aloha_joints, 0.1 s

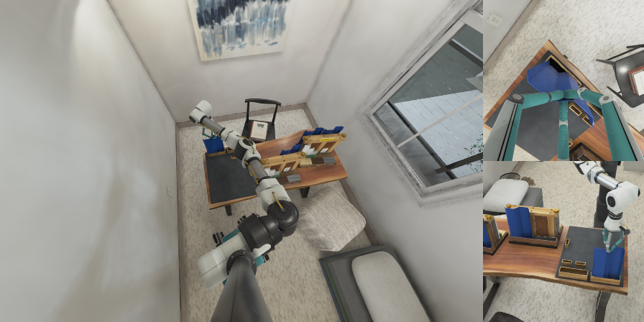R joints 72 13 -61 44 60 -94 120, 755 -201 1010, 0 0 -100, -9 -100 0, 0, tips 0 -5 199, 5 2 200, -7 4 199. Torso joints 509. Base. Camera 33 -38 2014, 39 -23 -89, -50 -86 0
[1.262, 0.233, -1.065, 0.770, 1.046, -1.635, 2.102, 0.00, 0.000, -0.005, 0.199, 0.005, 0.002, 0.200, -0.007, 0.004, 0.199, 0.509, 0.000, 0.000, 0.000]

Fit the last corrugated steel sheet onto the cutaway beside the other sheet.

[1.265, 0.232, -1.064, 0.768, 1.046, -1.638, 2.101, 0.21, 0.000, 0.017, 0.189, -0.026, -0.015, 0.183, 0.023, -0.014, 0.184, 0.509, 0.000, 0.000, 0.000]
